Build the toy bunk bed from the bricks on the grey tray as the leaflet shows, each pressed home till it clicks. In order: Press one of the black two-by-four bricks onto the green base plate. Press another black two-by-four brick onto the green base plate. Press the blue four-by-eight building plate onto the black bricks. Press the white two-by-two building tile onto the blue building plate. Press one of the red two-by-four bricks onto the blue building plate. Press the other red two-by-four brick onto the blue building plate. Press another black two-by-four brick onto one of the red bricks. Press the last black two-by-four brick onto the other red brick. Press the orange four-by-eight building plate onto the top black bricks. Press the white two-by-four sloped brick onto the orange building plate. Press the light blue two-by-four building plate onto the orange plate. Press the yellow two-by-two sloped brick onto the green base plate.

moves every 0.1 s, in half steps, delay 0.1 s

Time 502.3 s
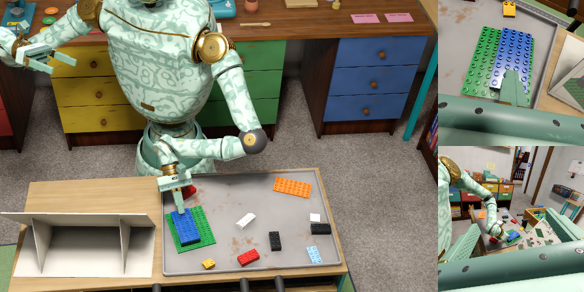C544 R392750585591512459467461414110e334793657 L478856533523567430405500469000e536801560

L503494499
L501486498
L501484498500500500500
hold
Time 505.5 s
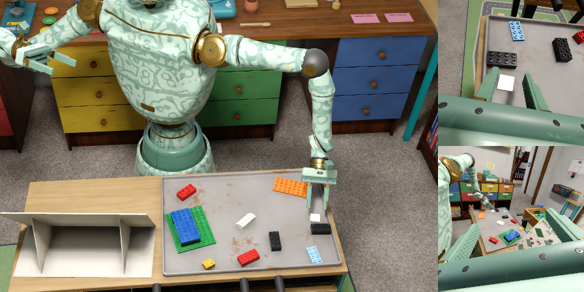C544 R392750585591512459467461414110e333793657 L589855537490566425401500513041e580750590

hold
hold
hold
L499516491
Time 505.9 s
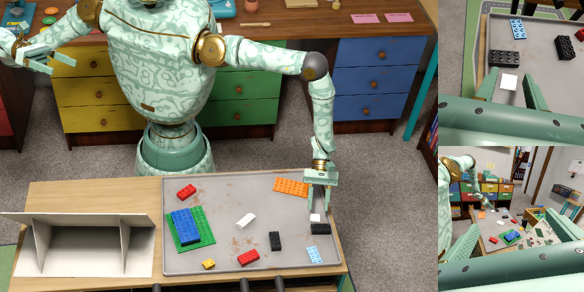C544 R392750585591512459467461414110e333793657 L590856537490566425401500513041e580751590

L498528487500498500500
L498532487
L500530494
L501526498
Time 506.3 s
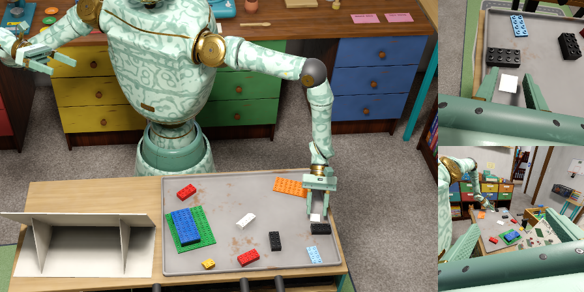C544 R392750585591512459467461414110e333793657 L589861535491566425401500512041e579756587

L503520497
hold
L503506499
hold
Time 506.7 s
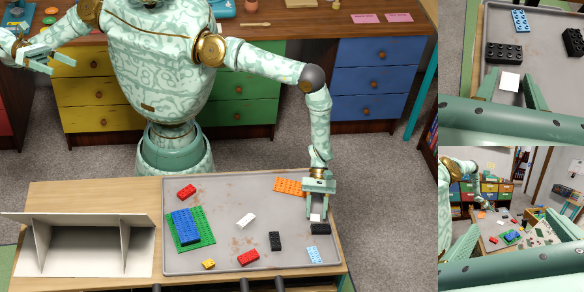C544 R392750585591512459467461414110e333793657 L589864535491566425401500512041e578759585

L501504498
L501504498500500500460
hold
hold
hold
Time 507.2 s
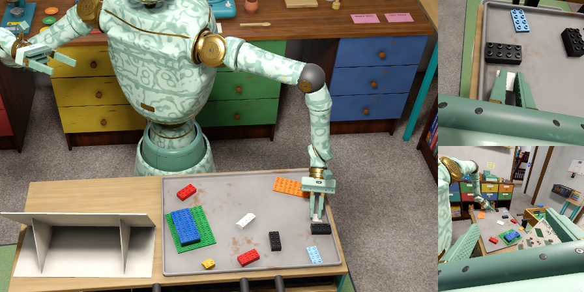C544 R392750585591512459467461414110e333793657 L589863535491566425401500512000e578759585

L501500496502498501500
L499484496502496501500
L491464495500494500500
L463454490500490500500
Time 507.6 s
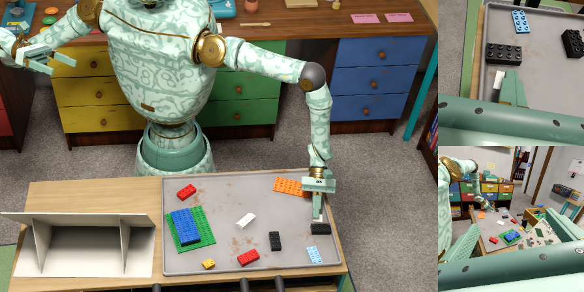C544 R392750585591512460467461414110e333793657 L589861535493566425401500510000e579754588

L432456484500486500500
L414468480500486500500
L408478480500488500500
L405486481500492500500
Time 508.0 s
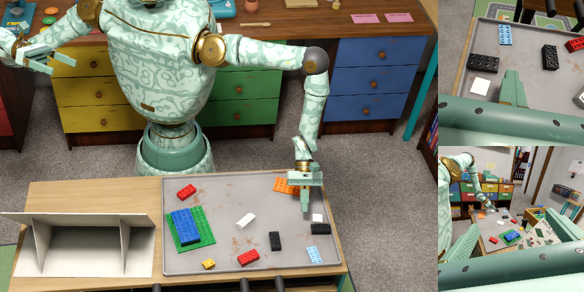C544 R392750585591512459467461414110e333793657 L572851532500566425400500500000e580747592

L403490481500492500500
L404492479500492500500
L406494480500492500500
L403498481502492501500
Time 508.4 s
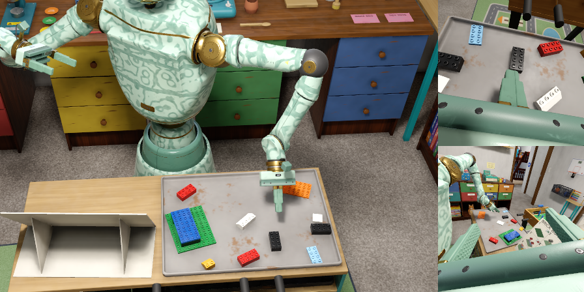C544 R392750585591512459467461414110e333793657 L551848529505566425400500494000e579751587

L401498480502492501500
L401498480500492500500
L401500480499490502500
L401502480499490502500
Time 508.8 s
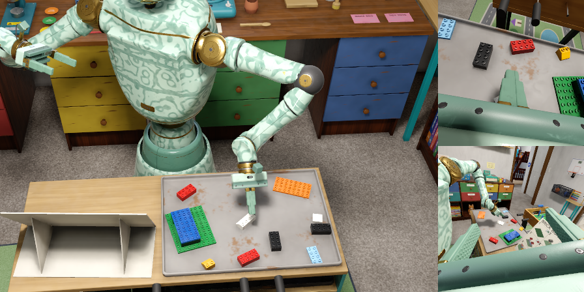C544 R392750585591512459467461414110e333793657 L529847525509566425401500488000e574763578

L399504480500492500500
L401504480500492500500e438566438
L402504478500490500500e428566438
L402506478500490500500e418568443
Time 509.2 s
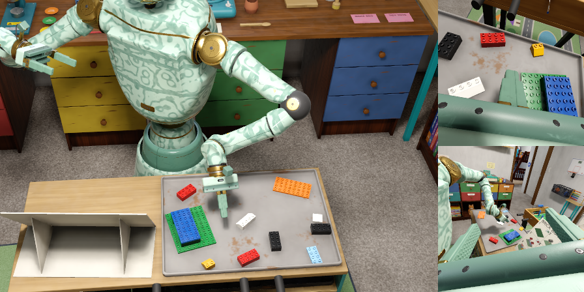C544 R392750585591512459467461414110e333793657 L507847522514566426402500482000e561778565

L403512481500488500500
L415512483499488502500
L433514486500488500500
L458520493500490500500
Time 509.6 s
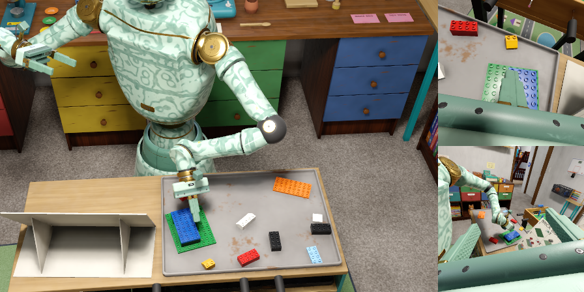C544 R392750585591512459467461414110e333794657 L487849519520566428404500473000e543791557

L480524496500492500500
L495518496
hold
hold
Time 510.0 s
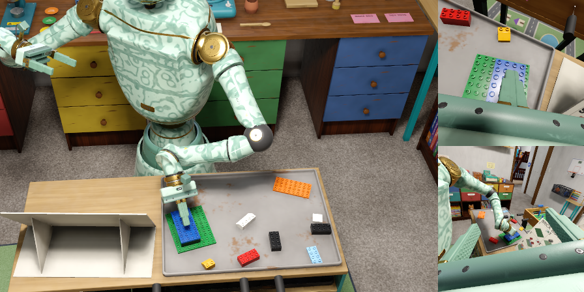C544 R392750585591512459467461414110e333794657 L483852518524566429405500468000e539794557

hold
L517496499501506503540
L537490504501512503540
L566490509500514500529
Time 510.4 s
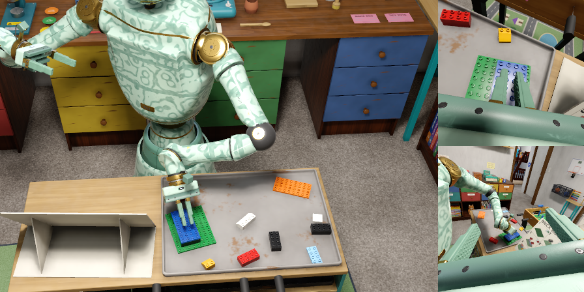C544 R392750585591512460467461414110e333794657 L486850519520566428404500472040e545790558

L589492512500512500500
L598496515500512500500
L598498515500510500500
L596500515500510500500
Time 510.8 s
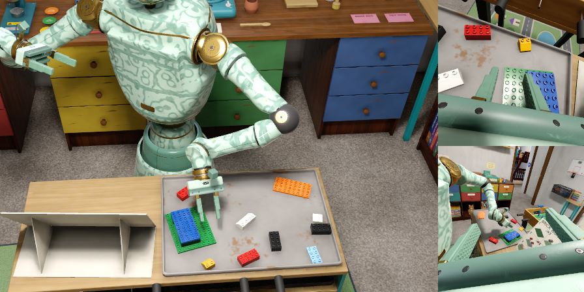C544 R392750585591512460467461414110e333794657 L506849522514566426402499481041e563778567

L598500515501510498500
L600500516501508498500
L599502518500506500500
L600504516500508500500
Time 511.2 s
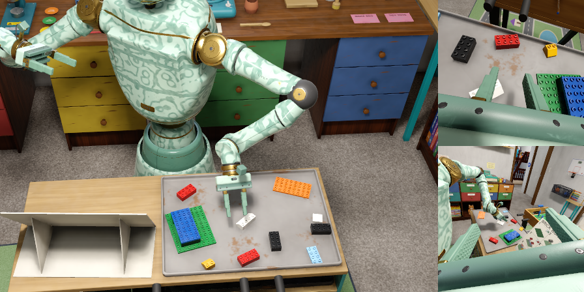C544 R392750585591512460467461414110e333794657 L528848526510566425401500487041e574763579

L598504515502508501500
L600504516502508501500
L597506517500508500500e515452543
L597508517500508500500
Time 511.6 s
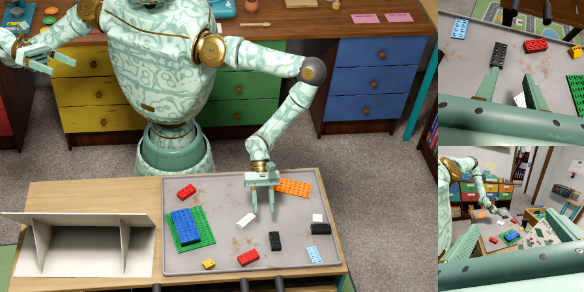C544 R392750585591512460467461414110e333794657 L549849530505566425400500493041e579751588

L598508515500508500500
L598508515500508500500
L597510517500510500500
L596512517500510500500
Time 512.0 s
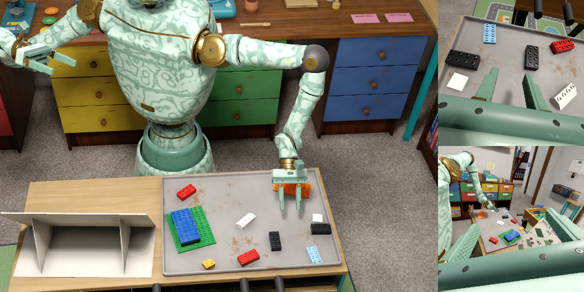C544 R392750585591512460467461414110e333794657 L571850534500566425400499500041e580746593

L594514516500512500500
L582518514500512500500
L566522511500512500500
L544526508502510501500
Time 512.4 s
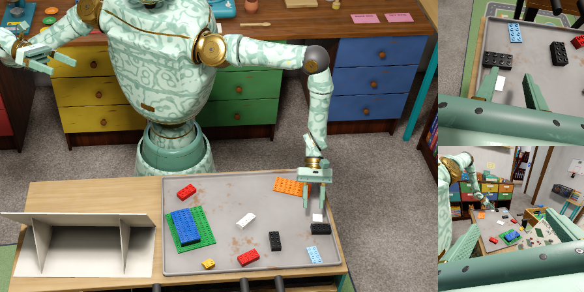C544 R392750585591512459467461414110e333794657 L589854537494566425400500508041e581749592

L524526504502508501500
L511516499
hold
L503502497500500500500
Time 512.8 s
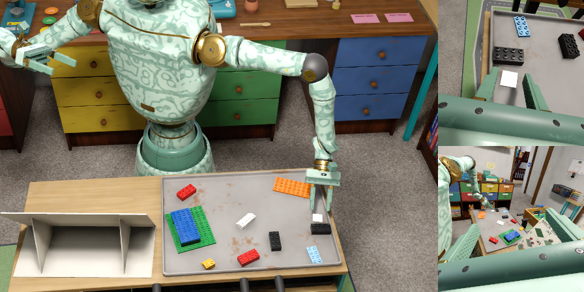C544 R392750585591512459467461414110e333794657 L592857538491566426401499512041e580752590

hold
L501504498
L499506496
L497514489
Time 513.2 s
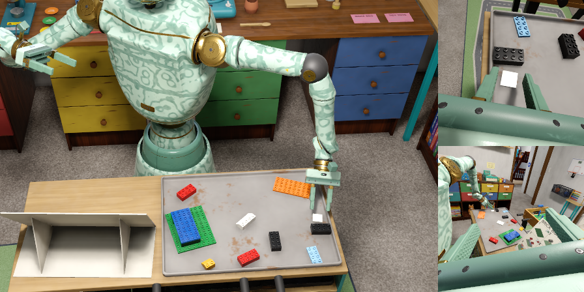C544 R392750585591512459467461414110e333794657 L592857538490566426401499512041e580753590

L495522482498498499500
L497530484
L499532489
L500526494
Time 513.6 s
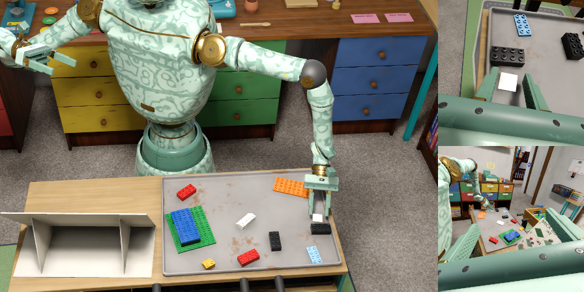C544 R392750585591512459467461414110e333794657 L591862535491565425401500512041e579758586

L501520496
L503512499
L503506499
hold
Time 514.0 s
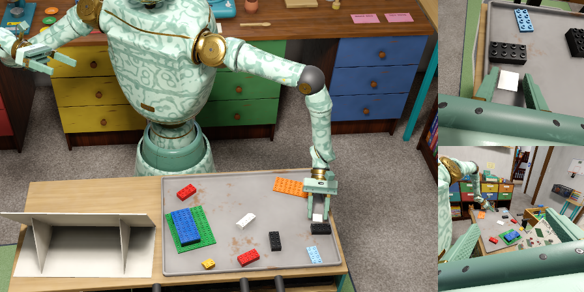C544 R392750585591512459467461414110e333794657 L591864535491565425401500511041e578760585

hold
L503502497503500499500
L505502497
hold
hold
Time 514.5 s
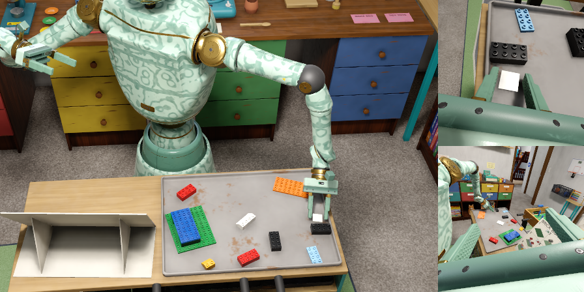C544 R392750585591512459467461414110e333794657 L591864535492566426401500512041e578760585

hold
L503504499500498500460
hold
hold
hold
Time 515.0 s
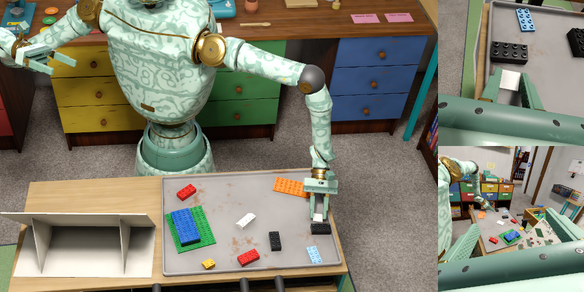C544 R392750585591512459467461414110e333794657 L591864535492566425401500511031e578760585

L501492496
L497470497500496500500
L477456493500492500500
L444456486500488500500
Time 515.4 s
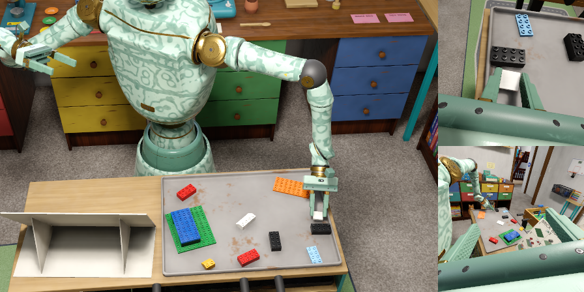C544 R392750585591512460467461414110e333794657 L589858535495566425400501507031e580753589

L418464481500486500500
L406472480501488503500
L403482481501490503500
L403488481500492500500
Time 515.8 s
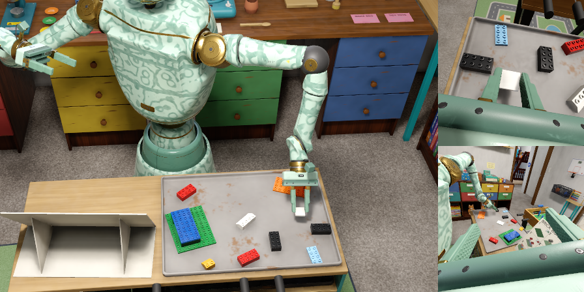C544 R392750585591512460467461414110e333794657 L569851531501566425400500498031e580747592

L401492480501492498500
L403494481500492500500
L401496480500492500500
L399496480500492500500
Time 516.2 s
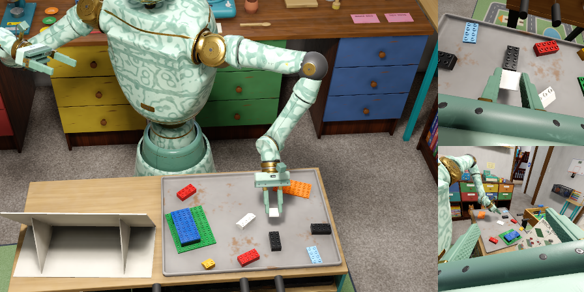C544 R392750585591512459467461414110e333794657 L547849528506566425400500492031e579752587

L399498480500492500500
L399500480500492500500
L399502480500490500500
L399502480499490502500
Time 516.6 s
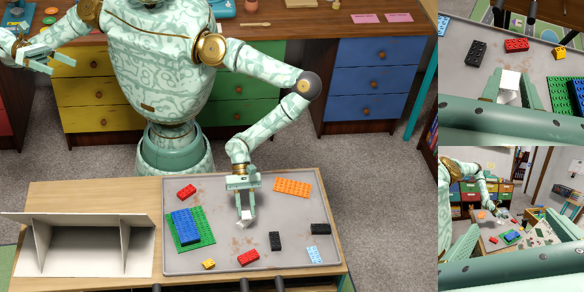C544 R392750585591512459467461414110e333793657 L524848524511566426401501486031e573765577

L399502480499492502500
L401504480500492500500
L399508480500490500500
L399510480500488500500e412568446
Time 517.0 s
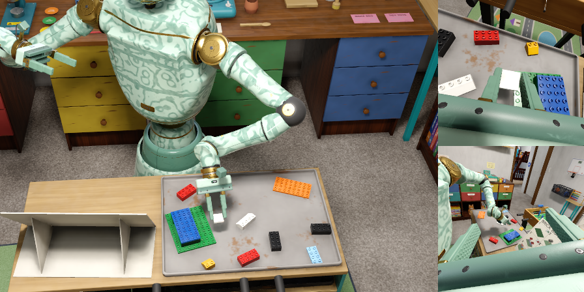C544 R392750585591512459467461414110e333793657 L502848521516566427402500479031e559781565

L407510482500488500500e410558454
L418512486502488501500
L444518490502490501500
L471524493499492502500
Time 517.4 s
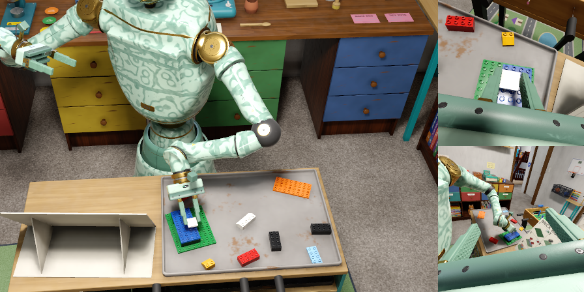C544 R392750585591512459467461414110e333793657 L484850518522566429404501471031e542792557

L491522495499494502500
L499512497
hold
hold
hold
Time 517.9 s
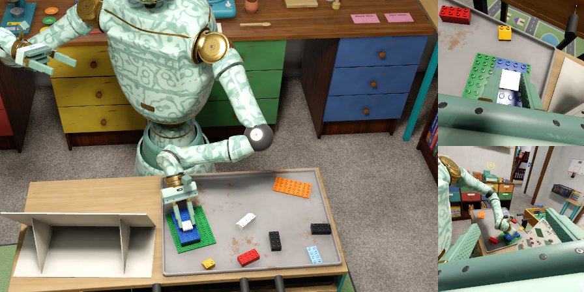C544 R392750585591512459467461414110e333793657 L483853518524566429405500468031e540794557

L501510498501500496500
L501518498502502492500
L501518498
L501514498
hold
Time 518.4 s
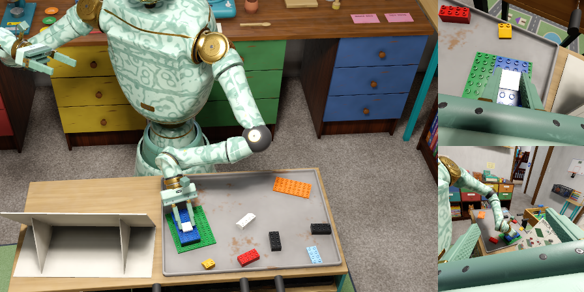C544 R392750585591512459467461414110e333793657 L483855518525566429405503469031e538795557

hold
L501506496503500499500
hold
hold
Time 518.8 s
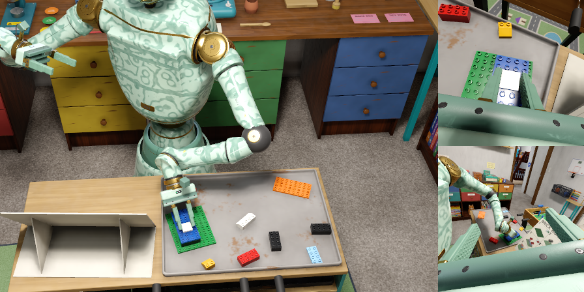C544 R392750585591512459467461414110e334793657 L483855518526566430405504469031e538795557

L501510496
L502516494
L502522494502500501500
L502522492
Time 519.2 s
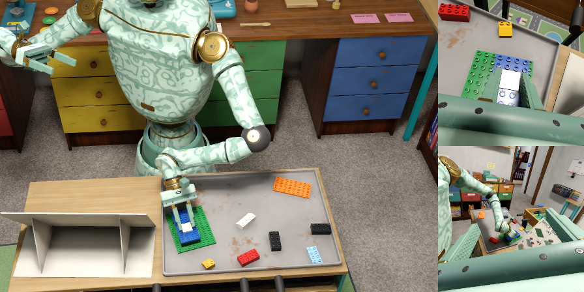C544 R392750585591512459467461414110e334793657 L483856518526566429405504469031e537796557

L502522492
L504520493
L504514495
L501506496502500501500
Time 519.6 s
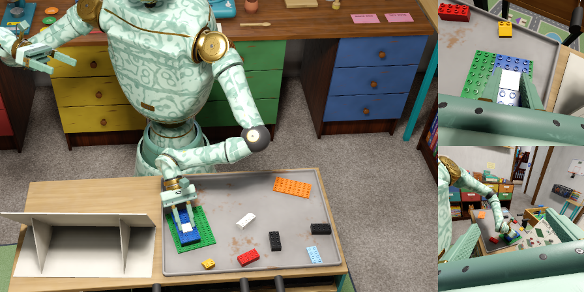C544 R392750585591512459467461414110e334793657 L483856518526566429405504469031e537796557

L501504496
hold
hold
hold
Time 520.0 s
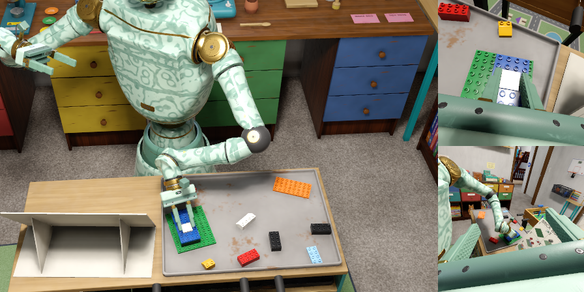C544 R392750585591512459467461414110e334793657 L483856518526566429405504469031e538796557

L501504496502500501511
hold
hold
hold
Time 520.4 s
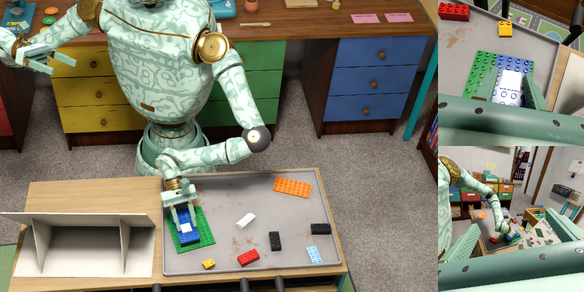C544 R392750585591512459467461414110e334793657 L483856518526566430405504469041e538796557

L501500498
L501486498
L501474496
L502482494499500504500
L502496494496500507500
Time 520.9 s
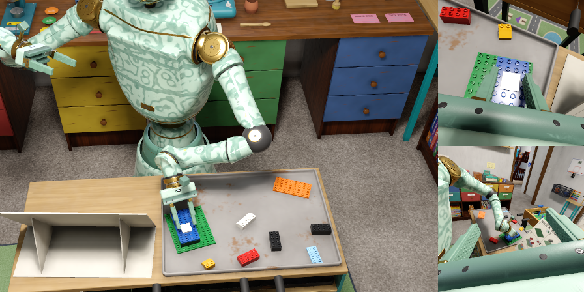C544 R392750585591512459467461414110e333793657 L483852518525566430405503469042e539794557

hold
L501504496499500502500
hold
hold
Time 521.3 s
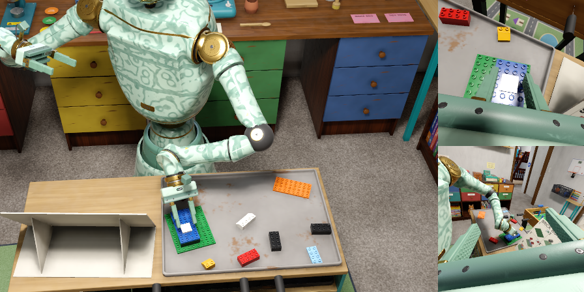C544 R392750585591512459467461414110e333793657 L483852518523566429405500469042e540794557

L501504498500500500460
L503506499500500500460
L503512499502500501467
L501518498
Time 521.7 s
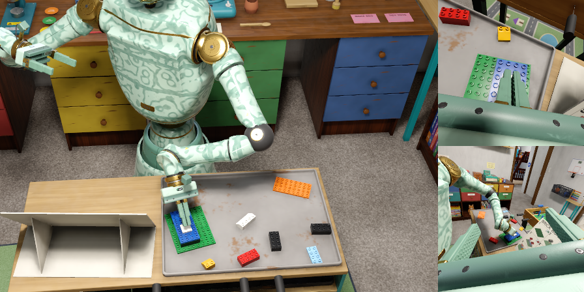C544 R392750585591512459467461414110e333793657 L483853518523566429405500469000e540794558

L501520496
L501520496
L501518496
L501520496502500501500
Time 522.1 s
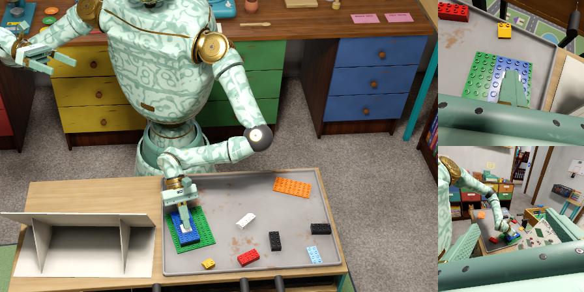C544 R392750585591512459467461414110e334793657 L483855518523566428405500469000e539795558

L503520497504500501500
L504518499
L504510501
L503500503502500501500
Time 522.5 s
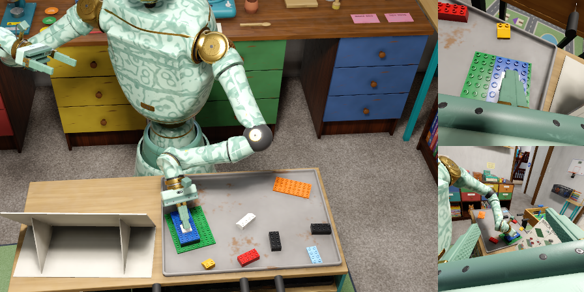C544 R392750585591512459467461414110e334793657 L483855518523566428405499469000e539795558

L503494499
L501488496
L501492498
hold
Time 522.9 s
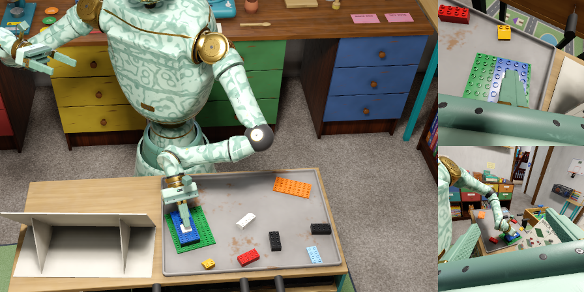C544 R392750585591512460467461414110e334793657 L483853518523566428405499469000e540794558

hold
L511490493500496500540
L525478487500494500540
L552478475501492498540e530470499
